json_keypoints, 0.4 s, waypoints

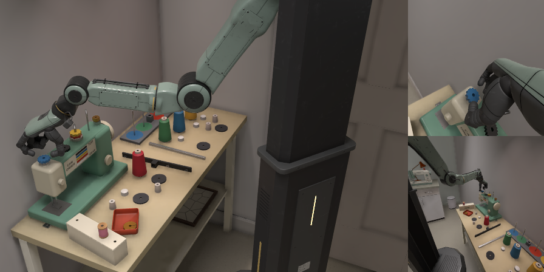R 396 616 251, 3 5 -100, 48 88 5, 29, tips 22 23 129, 22 90 130, 8 53 90, -14 49 80. Base. Camera -918 764 1102, 74 -41 -54, -48 -88 0
{"arm": {"points": [392.1, 609.9, 370.7, 383.9, 594.3, 249.5, 407.2, 636.8, 252.2], "thumb": [21.6, 23.5, 129.1], "index": [21.8, 89.7, 130.5], "middle": [8.0, 52.6, 89.5], "ring": [-13.6, 48.6, 79.8]}, "base": [0.0, 0.0, 0.000]}

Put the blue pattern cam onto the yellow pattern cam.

{"arm": {"points": [392.4, 609.9, 353.3, 384.1, 594.3, 232.2, 407.4, 637.0, 234.9], "thumb": [21.5, 23.6, 129.1], "index": [21.6, 89.8, 130.4], "middle": [8.0, 52.6, 89.3], "ring": [-13.6, 48.8, 79.4]}}
